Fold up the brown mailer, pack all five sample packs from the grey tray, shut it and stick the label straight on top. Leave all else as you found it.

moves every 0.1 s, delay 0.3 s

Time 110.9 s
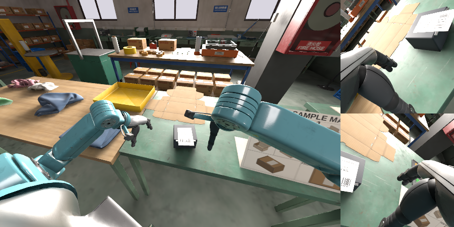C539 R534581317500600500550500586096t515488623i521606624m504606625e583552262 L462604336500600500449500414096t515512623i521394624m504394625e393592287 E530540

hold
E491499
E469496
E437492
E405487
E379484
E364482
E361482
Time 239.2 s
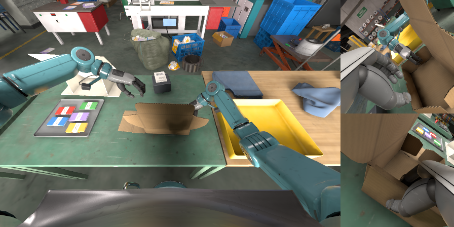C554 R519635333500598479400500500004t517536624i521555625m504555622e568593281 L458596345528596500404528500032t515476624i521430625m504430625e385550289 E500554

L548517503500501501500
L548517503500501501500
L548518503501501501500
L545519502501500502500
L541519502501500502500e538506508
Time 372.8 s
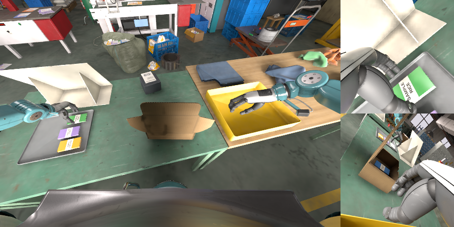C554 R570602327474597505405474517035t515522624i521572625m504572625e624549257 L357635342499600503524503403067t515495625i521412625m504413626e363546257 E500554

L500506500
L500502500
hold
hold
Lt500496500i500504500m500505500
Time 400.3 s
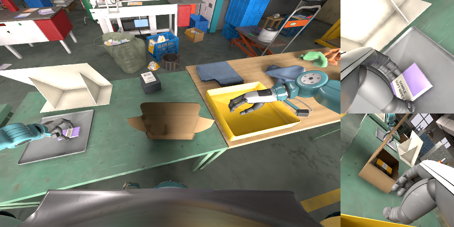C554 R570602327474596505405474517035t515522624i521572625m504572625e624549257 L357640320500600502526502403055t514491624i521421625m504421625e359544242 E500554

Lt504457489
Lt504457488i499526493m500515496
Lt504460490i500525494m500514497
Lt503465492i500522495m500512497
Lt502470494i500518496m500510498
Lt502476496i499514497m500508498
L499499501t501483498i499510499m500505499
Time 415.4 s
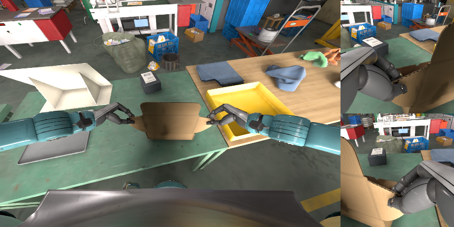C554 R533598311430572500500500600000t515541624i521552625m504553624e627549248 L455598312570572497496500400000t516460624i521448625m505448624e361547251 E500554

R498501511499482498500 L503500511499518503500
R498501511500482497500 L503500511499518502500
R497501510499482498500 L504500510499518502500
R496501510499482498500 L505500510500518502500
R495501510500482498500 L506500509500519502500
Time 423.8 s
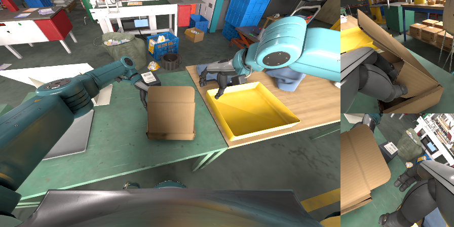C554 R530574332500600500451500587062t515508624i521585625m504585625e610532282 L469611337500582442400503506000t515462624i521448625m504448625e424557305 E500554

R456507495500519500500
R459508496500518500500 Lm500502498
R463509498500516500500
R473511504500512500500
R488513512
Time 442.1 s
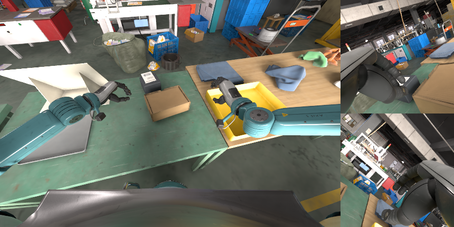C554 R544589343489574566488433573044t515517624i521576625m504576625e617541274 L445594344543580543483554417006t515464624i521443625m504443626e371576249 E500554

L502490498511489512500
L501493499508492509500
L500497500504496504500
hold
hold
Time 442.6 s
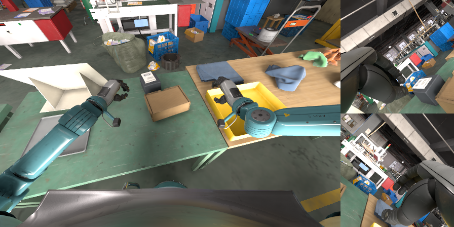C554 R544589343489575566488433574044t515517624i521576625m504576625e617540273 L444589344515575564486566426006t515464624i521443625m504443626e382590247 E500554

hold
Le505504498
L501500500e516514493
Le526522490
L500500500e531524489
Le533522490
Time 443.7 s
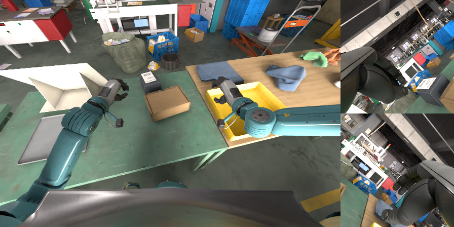C554 R544589343489575566488433574044t515517624i521576625m504576625e617540273 L444588344513574566486567427006t515464624i521443625m504443626e401605241 E500554

hold
hold
hold
hold
Re502512494
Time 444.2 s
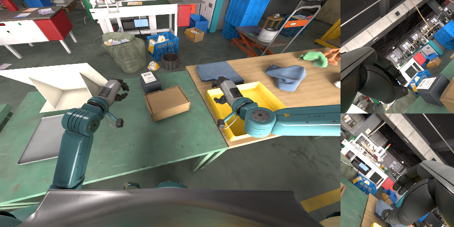C554 R544589343489575566488433574044t515517624i521576625m504576625e617540273 L444589344512574566487567427006t515464624i521443625m504443626e412609239 E500554

Re505522488
Re505524486
R500500500501500500500e503522488
Re503521488
R500500501e502521488
Re500522488
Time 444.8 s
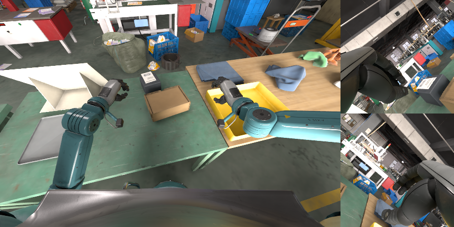C554 R544589343489575565488434574044t515517624i521576625m504576625e619548269 L444588344512574566487567427006t515464624i521443625m504443626e411609239 E500554

Re499521488
Re499521488
R500499500e497521488
Re496522488
Re495523488
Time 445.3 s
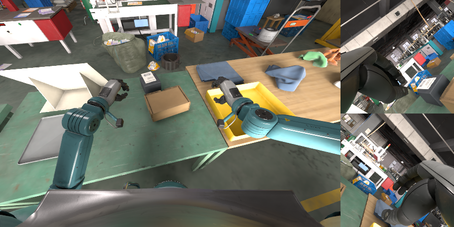C554 R544589343489575566488433573044t515517624i521576625m504576625e619559263 L444589344512574566487567427006t515464624i521443625m504443626e411609239 E500554

Re493525487
Re491526486
Re488528485
Re485529485
Re482530484
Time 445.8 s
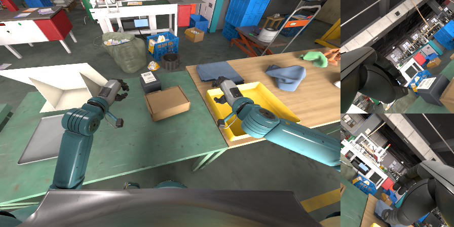C554 R544589343489575566488433574044t515517624i521576625m504576625e617571256 L444588344512574566487567427006t515464624i521443625m504443626e411609239 E500554

Re479531484
Re476531485
Re473530485
Re469529485
Re466528486
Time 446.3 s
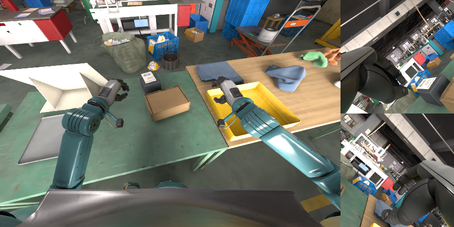C554 R544589343489575566488433573044t515517624i521576625m504576625e608587248 L444589344512574566487567427006t515464624i521443625m504443626e411609239 E500554

R501500500e469523489
Re482512494
hold
hold
hold
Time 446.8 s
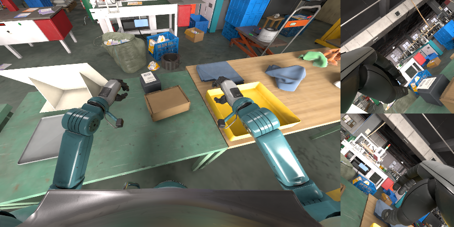C554 R545589343488574566488433573044t515517624i521576625m504576625e592601241 L444589344512574566487567427006t515464624i521443625m504443626e412609239 E500554

hold
B500501504
B500504509
B500506515
B500509521
B501511527
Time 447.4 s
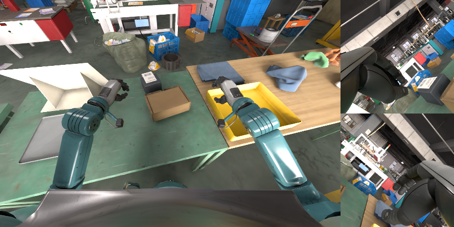C554 R545589343488574566488433573044t515517624i521576625m504576625e591602240 L444589344512574566486567427006t515464624i521443625m504443626e411609239 E500554

B501514532
B500516537
B500518542
B500520548
B500522553
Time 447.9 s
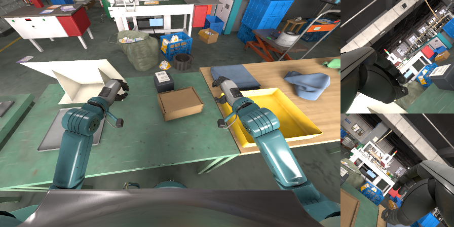C554 R545589343489574566488433573044t515517624i521576625m504576625e592602239 L444589344512574566487567427006t515464624i521443625m504443626e413609240 E500554

B500524557
B500526561
B499528565
B499529568
B499530571
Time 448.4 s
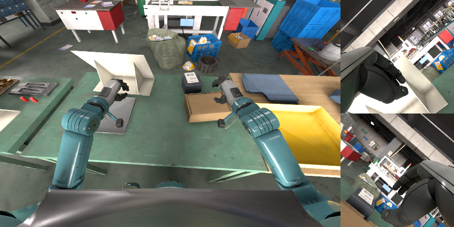C554 R545589343489574566488433573044t515517624i521576625m504576625e593602238 L444589344512574566487567427006t515464624i521443625m504443626e413609240 E500554

B499531574
B499532577
B500533579
B499534581
B499535582
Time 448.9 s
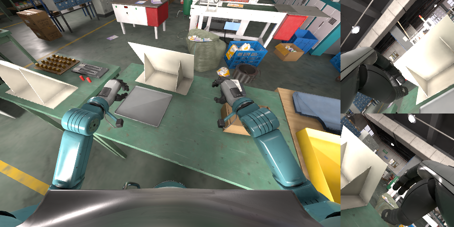C554 R545589343489574566488433573044t515517624i521576625m504576625e593602237 L444589344513574566486567427006t515464624i521443625m504443626e414609241 E500554

B499535582
B499535583
B499535583
B499535582
B499534581
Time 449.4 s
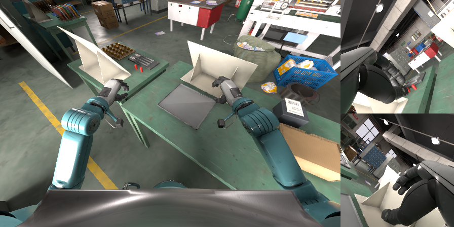C554 R545589343489574566488433573044t515517624i521576625m504576625e594602237 L444589344513574566487567427006t515464624i521443625m504443626e414609241 E500554

B499533580
B499533578
B499532576
B499531574
B499530571
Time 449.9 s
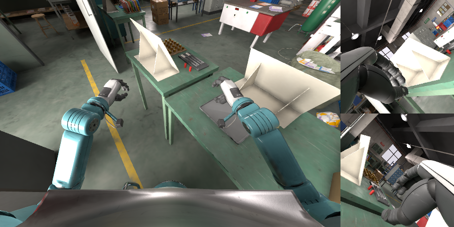C554 R545589343489574566488433573044t515517624i521576625m504576625e593602237 L444589344513574566486567427006t515464624i521443625m504443626e414609241 E500554

B500529568
B500527564
B500525560
B500523555
B500521551
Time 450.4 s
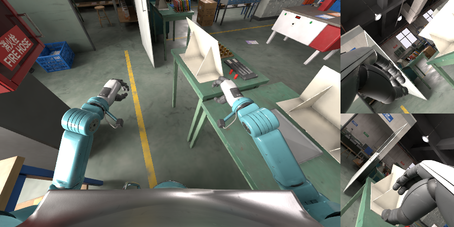C554 R545589343489574566488433573044t515517624i521576625m504576625e593602238 L444589344513574566487567427006t515464624i521443625m504443626e414609240 E500554

B500520546
B500518541
B500515536
B500513531
B500510525
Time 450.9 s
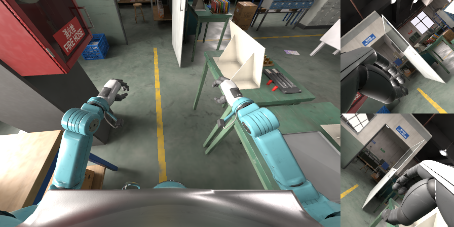C554 R545589343489574566488433573044t515517624i521576625m504576625e592602239 L444589344513574566487567427006t515464624i521443625m504443626e413609240 E500554

B500508519
B501506513
B501503508
hold
hold
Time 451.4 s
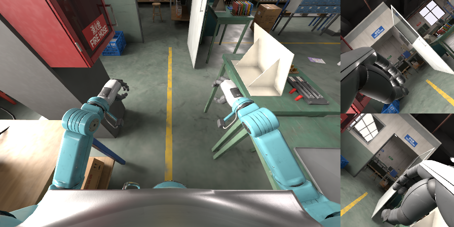C554 R545589343489574566488433573044t515517624i521576625m504576625e591602240 L444589344513574566487567427006t515464624i521443625m504443626e412609239 E500554

hold
hold
hold
B502500500
B505500500
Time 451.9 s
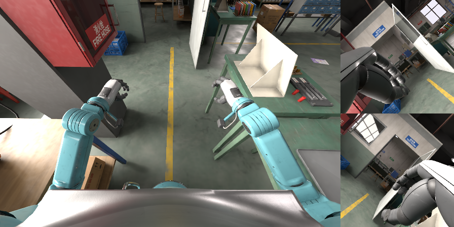C554 R545589343489574566488433573044t515517624i521576625m504576625e591602240 L444589344512574566487567427006t515464624i521443625m504443626e411609239 E500554

B509500500
B513500500
B518500500
B522500500
B526500499
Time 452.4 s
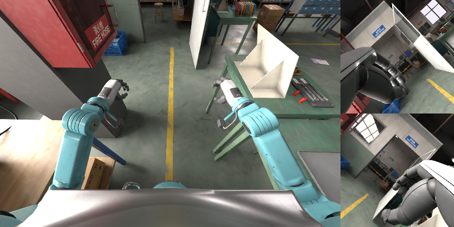C554 R545589343489574566488433573044t515517624i521576625m504576625e591602240 L444588344512574566487567427006t515464624i521443625m504443626e411609238 E500554

B529500499
B533500500
B537499500
B540499500
B543500499
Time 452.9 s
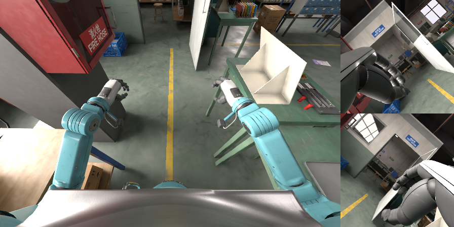C554 R545589343489574566488433573044t515517624i521576625m504576625e591602239 L444588344512574566487567427006t515464624i521443625m504443626e411609237 E500554

B547500499
B550500499
B553500500
B556500500
B559499499
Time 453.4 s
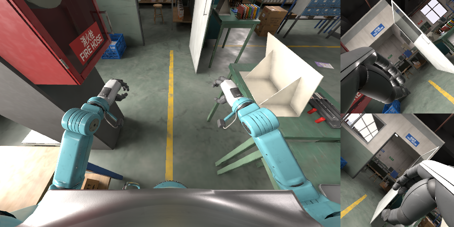C554 R545589343489574566488433573044t515517624i521576625m504576625e591602238 L444588344512574566487567427006t515464624i521443625m504443626e412609236 E500554

B561499499
B563500499
B565500499
B567500499
B568499499
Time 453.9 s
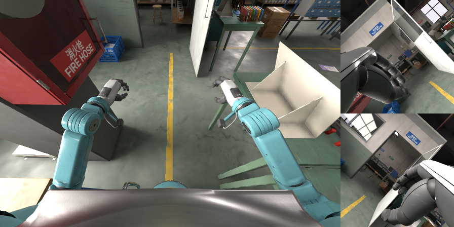C554 R545589343489574566488433573044t515517624i521576625m504576625e591602237 L444589344512574566487567427006t515464624i521443625m504443626e411609235 E500554

B570499499
B571500500
B572500500
B573500499
B573499499
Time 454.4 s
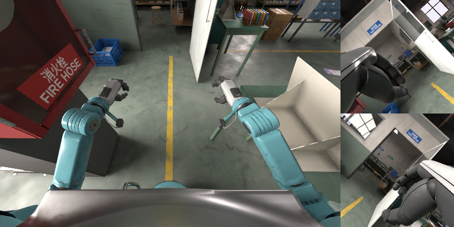C554 R545589343489574566488433573044t515517624i521576625m504576625e591602236 L444588344512574566487567427006t515464624i521443625m504443626e411609235 E500554

B573499499
B573499499
B573500499
B573500499
B573500499
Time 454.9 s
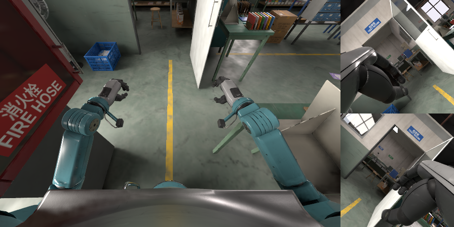C554 R545589343489574566488433573044t515517624i521576625m504576625e591602236 L444589344512574566487567427006t515464624i521443625m504443626e411609234 E500554

B571499499
B570499499
B569500499
B567500499
B565500500
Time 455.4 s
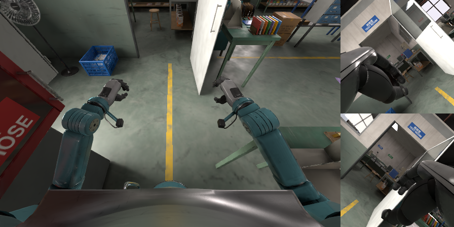C554 R545589343489574566488433573044t515517624i521576625m504576625e591602236 L444589344512574566487567427006t515464624i521443625m504443626e411609234 E500554

B563500500
B561499499
B558499499
B556500499
B553500499
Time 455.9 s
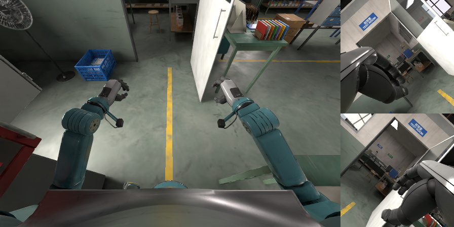C554 R545589343489574566488433573044t515517624i521576625m504576625e591602237 L444589344512574566487567427006t515464624i521443625m504443626e411609235 E500554

B550500499
B547500500
B544499500
B540499500
B537500499
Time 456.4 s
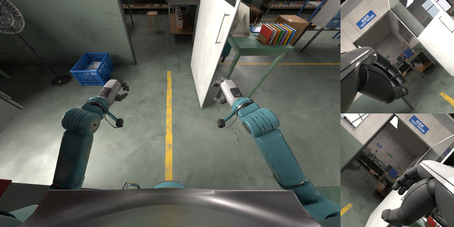C554 R545589343489574566488433573044t515517624i521576625m504576625e591602237 L444589344512574566487567427006t515464624i521443625m504443626e411609236 E500554

B533500499
B529500500
B525500500
B522500500
B518500500
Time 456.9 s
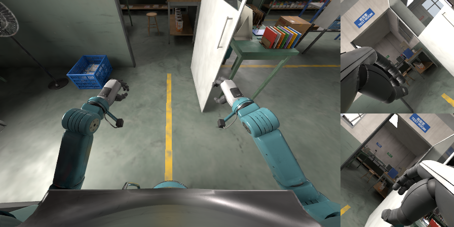C554 R545589343489574566488433573044t515517624i521576625m504576625e591602238 L444589344512574566487567427006t515464624i521443625m504443626e412609237 E500554

B513500500
B509500499
B505500500
B503500499
B504500497
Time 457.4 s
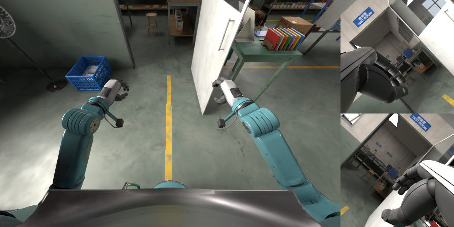C554 R545589343489574566488433573044t515517624i521576625m504576625e591602240 L444589344512574566487567427006t515464624i521443625m504443626e411609238 E500554

B508500492
B513501487
B519502482
B524502478
B528501474
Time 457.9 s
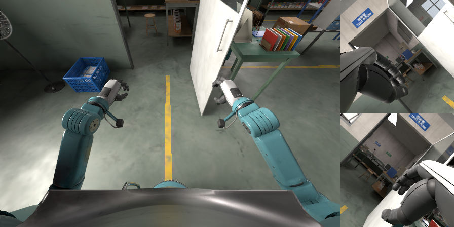C554 R545589343489574566488433573044t515517624i521576625m504576625e591602240 L444588344512574566487567427006t515464624i521443625m504443626e411609238 E500554

B532501469
B537502465
B541502461
B544502457
B548502453
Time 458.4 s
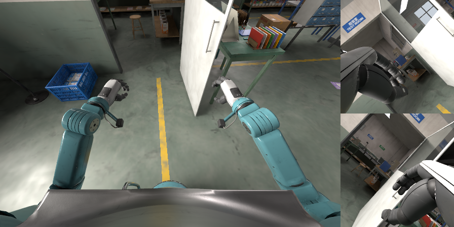C554 R545589343488574566488433573044t515517624i521576625m504576625e591602240 L444588344512574566487567427006t515464624i521443625m504443626e411609236 E500554

B552502450
B556502447
B559502444
B561501441
B563501439
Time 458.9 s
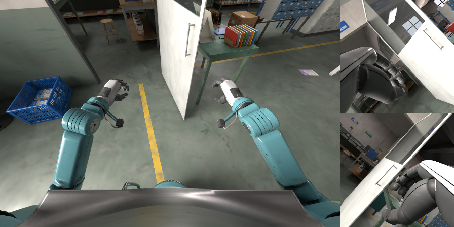C554 R545589343488574566488433573044t515517624i521576625m504576625e591602239 L444589344512574566487567427006t515464624i521443625m504443626e412609234 E500554

B566502437
B568502435
B569501433
B570501432
B572501431
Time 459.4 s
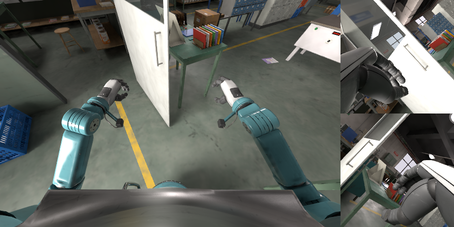C554 R545589343488574566488433573044t515517624i521576625m504576625e591602239 L444589344512574566487567427006t515464624i521443625m504443626e412609233 E500554

B573501431
B573502430
B572502430
B572501431
B571501432
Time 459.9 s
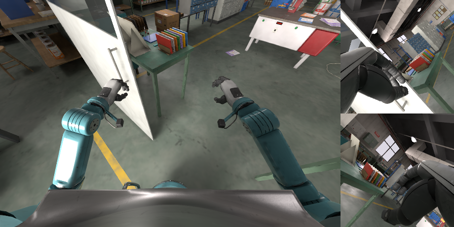C554 R545589343489574566488433573044t515517624i521576625m504576625e591602239 L444589344512574566487567427006t515464624i521443625m504443626e412609232 E500554

B570501432
B569501433
B567502435
B565502438
B563502440
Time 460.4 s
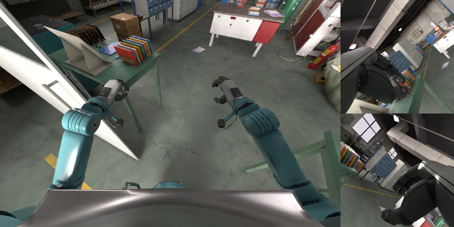C554 R545589343488574566488433573044t515517624i521576625m504576625e591602239 L444589344512574566487567427006t515464624i521443625m504443626e412609232 E500554

B561502442
B558502444
B554501447
B551501451
B547502455
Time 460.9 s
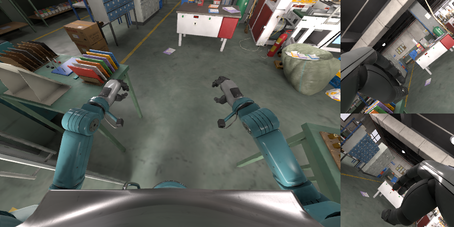C554 R545589343488574566488433573044t515517624i521576625m504576625e591602239 L444589344512574566487567427006t515464624i521443625m504443626e411609233 E500554

B543502458
B539502462
B535502466
B531502471
B527502475
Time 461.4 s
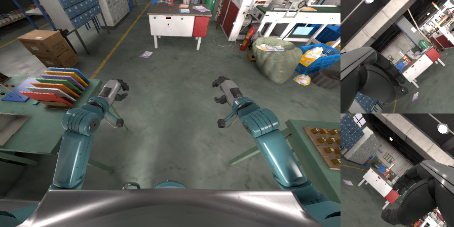C554 R545589343488574566488433573044t515517624i521576625m504576625e591602239 L444589344512574566487567427006t515464624i521443625m504443626e412609235 E500554

B522502479
B517501483
B512500488
B507500493
B503501498
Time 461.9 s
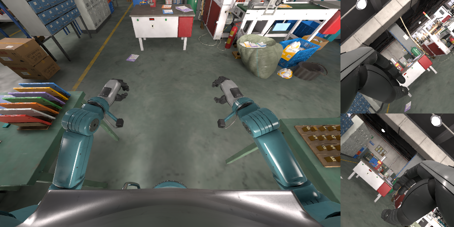C554 R545589343488574566488433573044t515517624i521576625m504576625e591602240 L444589344512574566487567427006t515464624i521443625m504443626e411609237 E500554

B506501499
B516502497
B527503494
B537505491
B546506490
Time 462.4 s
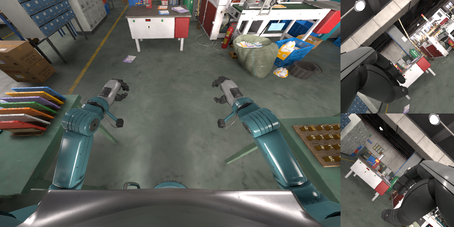C554 R545588343489574566488433573044t515517624i521576625m504576625e591602240 L444588344512574566487567427006t515464624i521443625m504443626e412609239 E500554

B553506488
B559506487
B562507486
B564507486
B564507486
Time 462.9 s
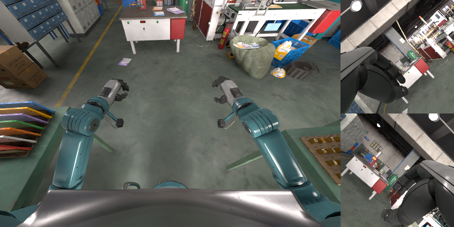C554 R545589343489574566488433573044t515517624i521576625m504576625e591602238 L444588344512574566487567427006t515464624i521443625m504443626e412609235 E500554

B563507486
B560507487
B554507488
B547506489
B540505491
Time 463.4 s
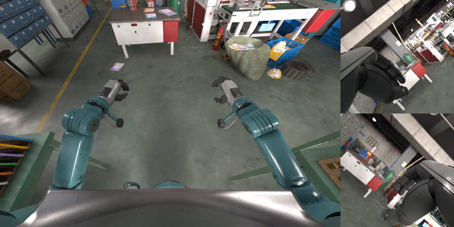C554 R545589343489574566488433573044t515517624i521576625m504576625e591602237 L444589344512574566487567427006t515464624i521443625m504443626e412609235 E500554

B531503493
B521502495
B510501498
hold
hold
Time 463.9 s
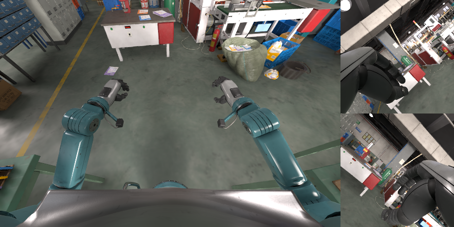C554 R545589343489575566488433574044t515517624i521576625m504576625e591602239 L444589344512574566487567427006t515464624i521443625m504443626e412609237 E500554

hold
hold
hold
hold
hold
